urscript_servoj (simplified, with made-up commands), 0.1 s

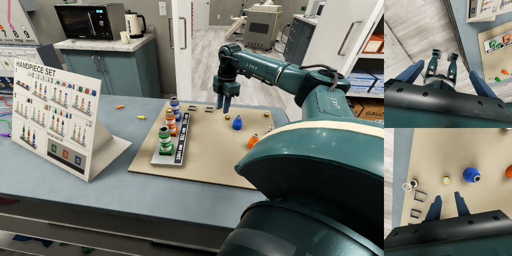R joints 70 79 -67 70 -95 93 -79, 418 -601 75, 0 0 -100, -93 36 0, 32. L joints 150 10 -109 80 -32 97 -117, 352 7 401, 0 0 -100, 0 -100 0, 110. Torso joints 374. Base. Head -47 38. Camera 88 -63 454, 54 -58 -62, -73 -68 0
right: servoj([1.2295, 1.3766, -1.1612, 1.2163, -1.6522, 1.6154, -1.3779])
right: rq_move(181)
left: servoj([2.6195, 0.1798, -1.9052, 1.3960, -0.5543, 1.7014, -2.0396])
left: rq_move(0)
set_torso([0.374])
set_base([0.000, 0.000, 0.0000])
set_head([-0.8195, 0.6642])

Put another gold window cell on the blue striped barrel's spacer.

right: servoj([1.1898, 1.3862, -1.1717, 1.1449, -1.6429, 1.5586, -1.4570])
set_base([0.000, 0.000, 0.0002])
